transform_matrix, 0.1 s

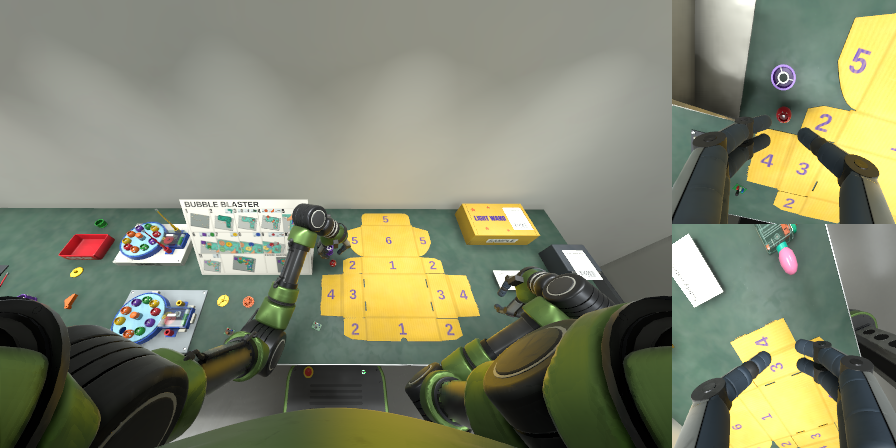R 301 -482 912, 0 0 -100, -94 34 0, 26, tips 0 -23 146, 12 21 147, -12 21 147. L 492 10 846, 0 3 -100, 17 -98 -3, 28, tips 0 24 145, 12 -22 147, -12 -22 147. Base. Head 0 54. Camera 105 -1 1565, 58 0 -81, 0 -100 0
right matrix: -0.338 -0.941 -0.003 0.301 -0.941 0.338 0.000 -0.482 0.001 0.002 -1.000 0.912; gripper: 0.026; thumb: 0.000 -0.023 0.146; index: 0.012 0.021 0.147; middle: -0.012 0.021 0.147
left matrix: 0.986 0.169 -0.001 0.492 0.169 -0.985 0.035 0.010 0.005 -0.034 -0.999 0.846; gripper: 0.028; thumb: 0.000 0.024 0.145; index: 0.012 -0.022 0.147; middle: -0.012 -0.022 0.147
base: 0.000 0.000 0.000
head: 0.000 0.950

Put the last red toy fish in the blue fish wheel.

right matrix: -0.338 -0.941 -0.003 0.301 -0.941 0.338 -0.001 -0.482 0.001 0.002 -1.000 0.912; index: 0.012 0.020 0.147
left matrix: 0.986 0.169 -0.002 0.490 0.169 -0.985 0.035 0.009 0.004 -0.035 -0.999 0.818; gripper: 0.038; thumb: 0.000 0.028 0.145; index: 0.012 -0.027 0.147; middle: -0.012 -0.027 0.147
